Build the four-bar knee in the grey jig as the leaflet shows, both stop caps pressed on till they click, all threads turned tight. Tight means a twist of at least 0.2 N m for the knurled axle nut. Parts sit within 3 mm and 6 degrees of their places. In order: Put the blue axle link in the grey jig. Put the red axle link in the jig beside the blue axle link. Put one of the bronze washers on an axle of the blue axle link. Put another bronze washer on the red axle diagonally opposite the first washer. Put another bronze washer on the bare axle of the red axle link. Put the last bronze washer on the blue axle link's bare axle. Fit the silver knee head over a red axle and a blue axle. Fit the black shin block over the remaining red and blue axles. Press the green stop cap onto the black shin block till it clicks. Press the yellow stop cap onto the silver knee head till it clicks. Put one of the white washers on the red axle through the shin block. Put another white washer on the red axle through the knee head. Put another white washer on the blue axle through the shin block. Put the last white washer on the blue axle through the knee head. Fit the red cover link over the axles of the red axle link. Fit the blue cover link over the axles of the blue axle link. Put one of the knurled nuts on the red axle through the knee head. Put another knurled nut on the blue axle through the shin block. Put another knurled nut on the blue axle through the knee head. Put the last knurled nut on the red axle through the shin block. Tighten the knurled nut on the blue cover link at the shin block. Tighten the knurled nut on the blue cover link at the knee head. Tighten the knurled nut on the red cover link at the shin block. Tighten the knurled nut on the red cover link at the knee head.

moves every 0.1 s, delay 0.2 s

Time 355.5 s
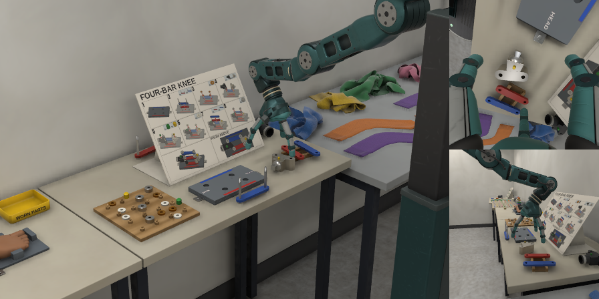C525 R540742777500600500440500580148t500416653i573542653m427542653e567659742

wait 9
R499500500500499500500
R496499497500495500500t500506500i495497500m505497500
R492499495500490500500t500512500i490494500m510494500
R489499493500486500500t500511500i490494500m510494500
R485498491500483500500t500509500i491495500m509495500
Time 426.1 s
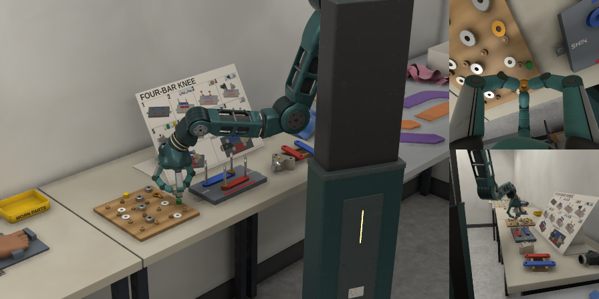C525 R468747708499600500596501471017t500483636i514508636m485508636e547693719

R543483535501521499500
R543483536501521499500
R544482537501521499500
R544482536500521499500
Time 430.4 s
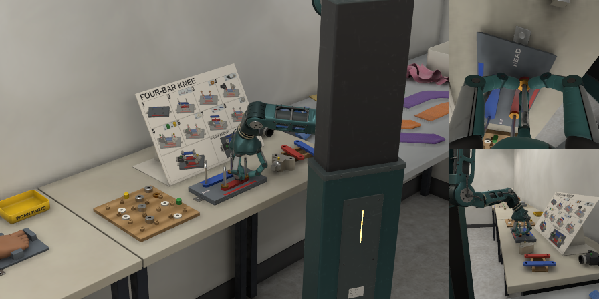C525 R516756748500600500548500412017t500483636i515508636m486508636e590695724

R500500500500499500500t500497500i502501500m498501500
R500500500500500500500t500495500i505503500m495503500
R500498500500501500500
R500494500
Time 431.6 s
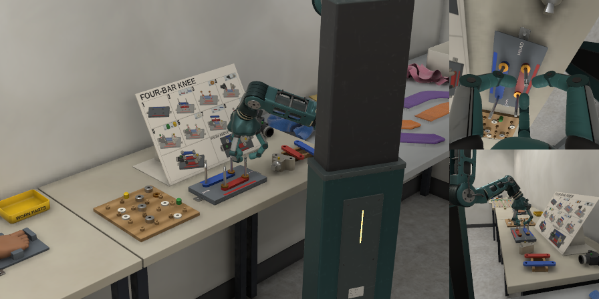C525 R514738747499600500549500413030t500476637i520512636m480511636e587695724

R443506496500484500500
R444512492500484500500
R446513488500485500500
R448513482500485501500
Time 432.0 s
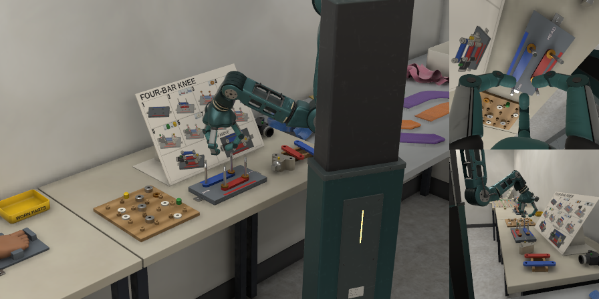C525 R494734746500600500566500424030t500476637i520512636m480511636e568697726

R449513477499485501500
R451513472499484501500
R453513469500485501500
R458516469500485501500
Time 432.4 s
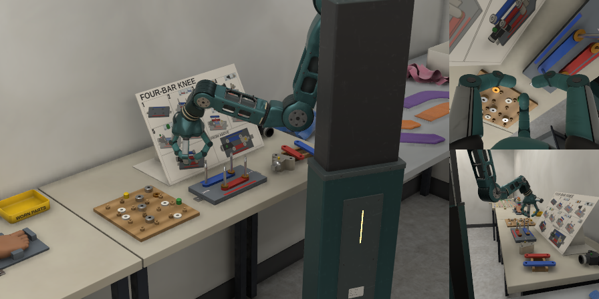C525 R472739739501600500581499441030t500476637i520512636m480511636e550694727

R463518472500487501500
R474522481499491501500
R486524489499496502500
R495517495
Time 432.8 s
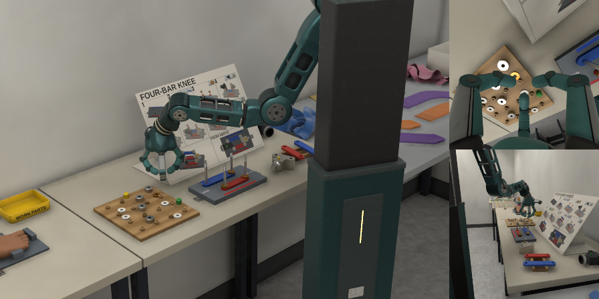C525 R453746727501600501592499460030t500476637i520512636m480511636e534688723

R499506499500499501500
hold
hold
R501505500500497500500t500499500i501501501m498501501
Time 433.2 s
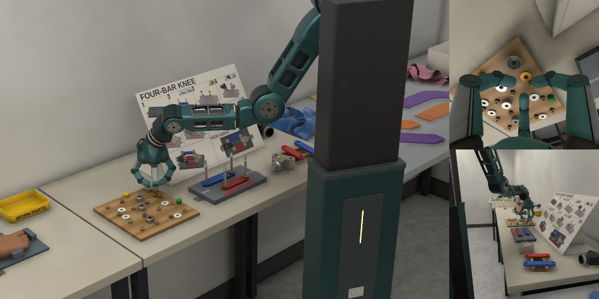C525 R449752724500600500593500464030t500476637i520512636m480511636e531686723

R501509500500494500500
R501512501500495500500i501501500
R501513501m499500500
R500512500
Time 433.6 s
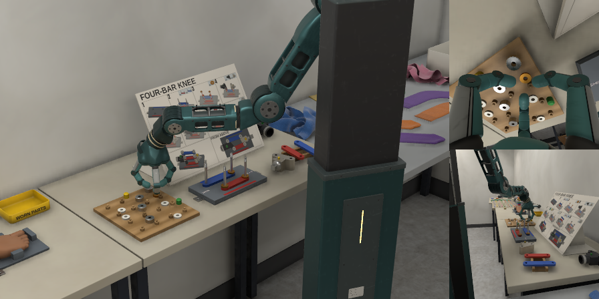C525 R449754724500600500595500468031t500476637i521512637m479512637e531686723

R500510500
R500506500
R500504500
hold
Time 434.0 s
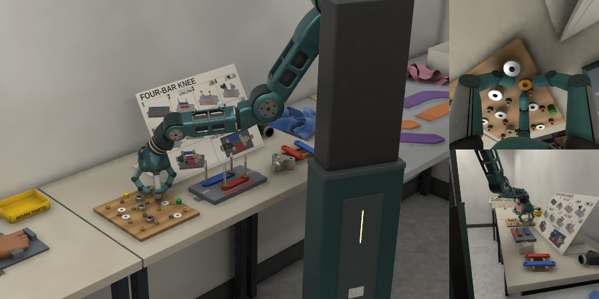C525 R449759724500600500595500470032t500475637i521512636m479512637e530685723

hold
Rt500503500i498499500m502499500
Rt500505500i496498500m504498500
hold
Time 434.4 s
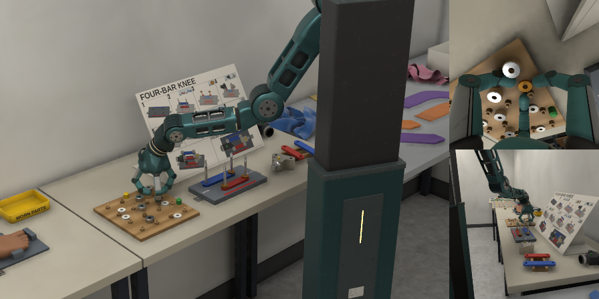C525 R449760724500600500595500470032t500476636i521512636m479512636e530685723

Rt500504500i496498500m504498500
Rt500503500i496498500m504498500
Rt500503500i496498500m504498500
Rt500503500i496498500m504498500
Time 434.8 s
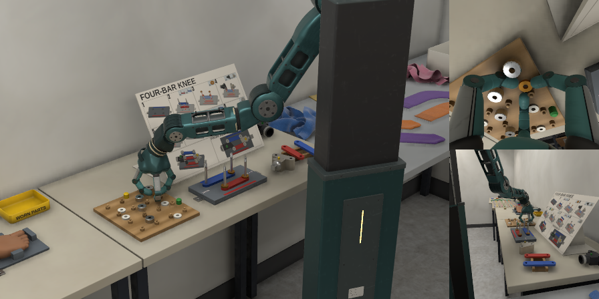C525 R449760724500600500595500470024t500481636i518510636m482511636e530685723

Rt500504500i496498500m504497500
Rt500500499i499499499m502499499
Rt500501498i496498497m504498497
hold
hold
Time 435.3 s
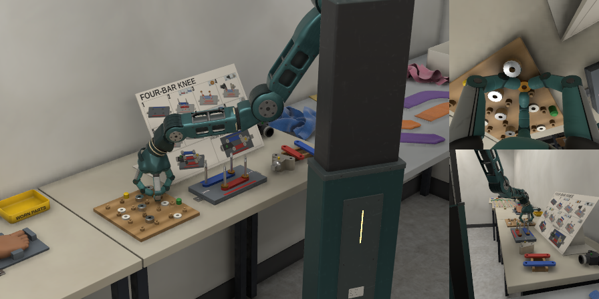C525 R449759724500600500595500470018t500484637i515508637m484509637e530685723

hold
R501497501
R501493501
R500489501
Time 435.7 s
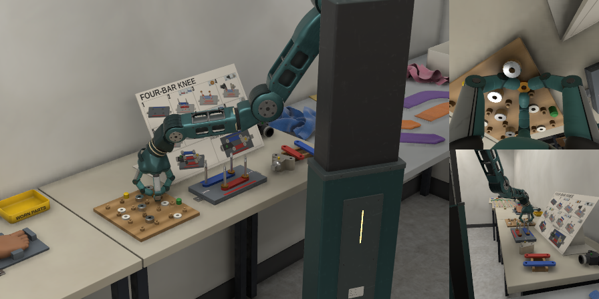C525 R449760724500600500595500470017t500483636i514508636m484509636e530685723

R501486501
R507482503
R516479505499502500500
R527476510500505500500
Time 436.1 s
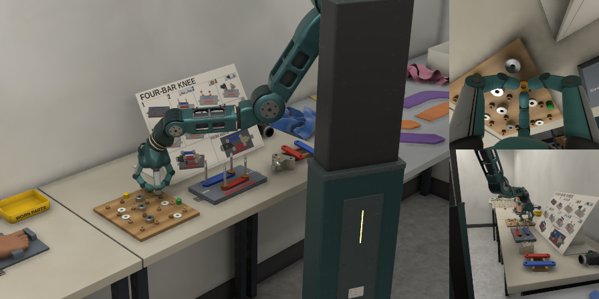C525 R450755725500600501595500470017t500483636i514508636m484509636e531686723

R537475514500507500500
R544474517500507500500
R547474518500507499500
R545476517500507499500
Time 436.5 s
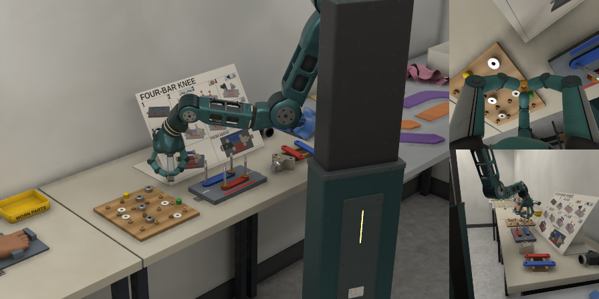C525 R462745729499600500593501463017t500483636i514508636m484509636e543691725

R541478516500507499500
R534484513500506499500
R527490510501505499500
R515495506
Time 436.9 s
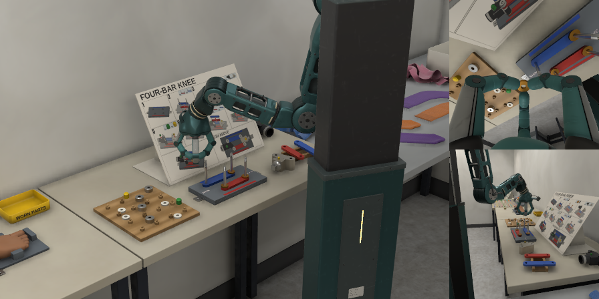C525 R481734736499600500589501454017t500483636i514508636m484509636e559696726

hold
hold
R499501500
R500501500
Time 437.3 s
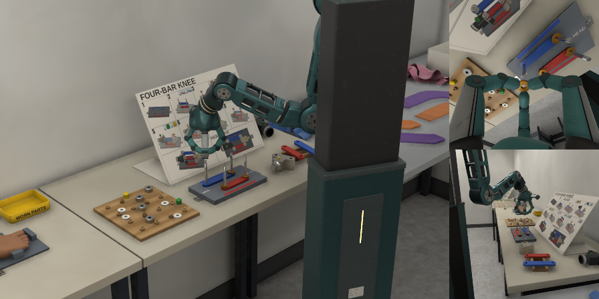C525 R486733738500600501587500451017t500483636i514508636m484509636e564696726

R501503501
R502506501
R501507501
R500507500
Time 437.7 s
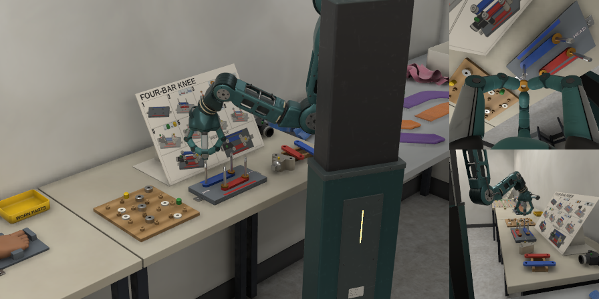C525 R486734738500600501587500451017t500483636i514508636m484509636e564696726

R500509500i498498498m503497498
R500510500m503497498
R500508500m502497498
R500506500i498498499m502497498
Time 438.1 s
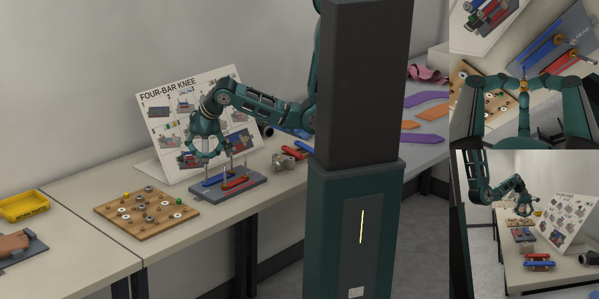C525 R487737738500600501587500451017t500483636i514508636m484509636e565696726

R501506500i498498499m502497498
R501507500i498498499m502497498
R500509500i498498498m502497498
R500510500i498498498m502497499
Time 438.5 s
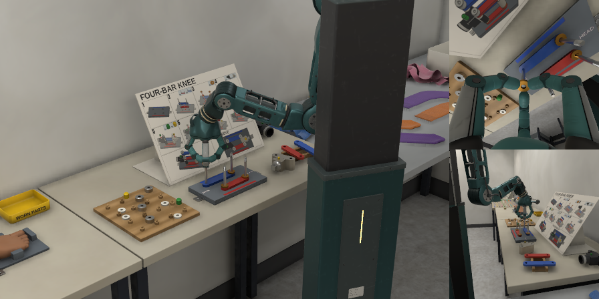C525 R487740738500600501587500451017t500483636i514508636m484509636e566696726

R500510500i498498498m502497499
R500510500i498498499m502497499
R500514500i498498498m502497498
R500517500i498498498m502497498
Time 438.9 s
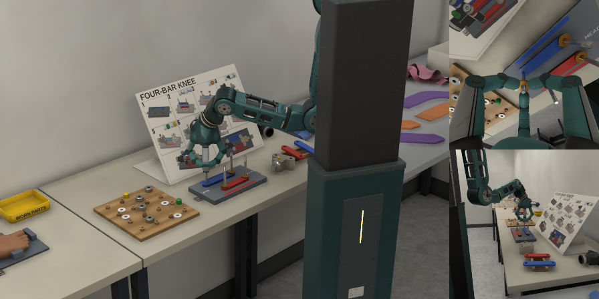C525 R487744738500600501587500451017t500483636i514508636m485509636e567696726

R500518500i498498498m502497498
R500517500t500502499i498498499m502497499
R500515500i498498499m502497499
R500512500i498498499m502497499
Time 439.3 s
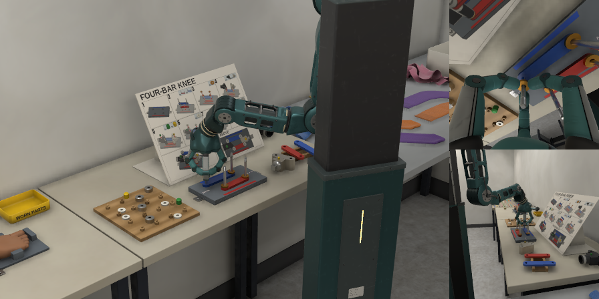C525 R487751738500600501587500451017t500483636i514508636m485509636e568696726

R500508500i498498498m502497498
R500504500i498498498m502497498
R500502500i498498498m502497498
Ri498497498m502497498
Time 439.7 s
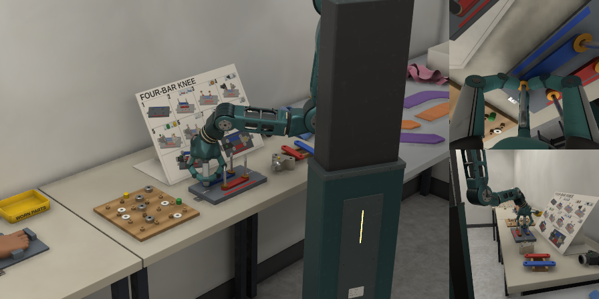C525 R487756738500600501587500451017t500483636i514508636m485509636e568697726

Ri498497498m501497498
Ri498497498m501497498
Ri499498499m501498499
Rt500501500i499499500m500499500
R500500500500499500500t500499500i501500500m499500500
Rt500498500i501501500m499501500
